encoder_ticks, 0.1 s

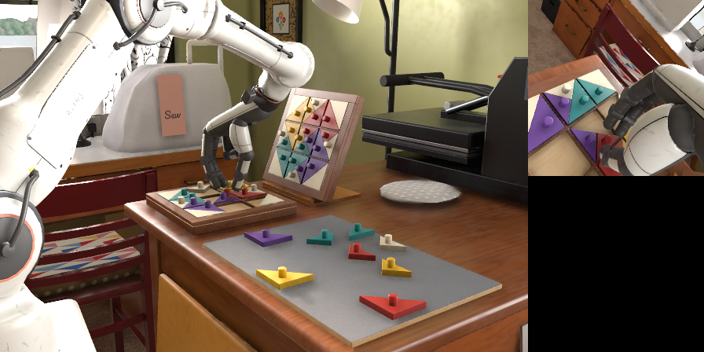R joints -28 38 71 13 90 -129, 547 423 63, -1 2 -100, -48 88 3, 24, tips 22 44 176, 34 89 178, 9 89 178, -14 58 85, -32 58 77. Torso joints 370. Camera 89 -664 371, 44 87 -24, 89 -45 0
1725,2480,2851,2198,3076,582,24,22,44,176,34,89,178,9,89,178,-14,58,85,-32,58,77,370

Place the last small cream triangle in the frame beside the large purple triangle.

1732,2469,2842,2185,3099,586,29,22,41,177,33,91,178,9,92,178,-14,57,92,-32,58,81,370
